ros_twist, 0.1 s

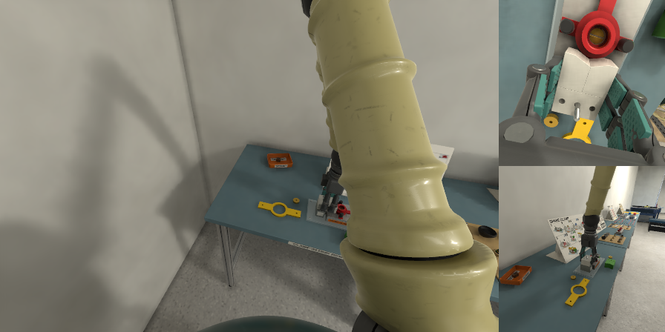R 497 -537 75, 0 0 -100, -76 65 0, 53. Base. Camera 129 -34 698, 72 -30 -63, -39 -92 0

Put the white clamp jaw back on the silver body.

twist: {linear: {x: 0.000, y: 0.000, z: 0.000}, angular: {x: 0.00, y: 0.00, z: 0.00}}
gripper: {position: 0.066}
cmd_vel: {linear: {x: 0.000, y: 0.000}, angular: {z: 0.00}}
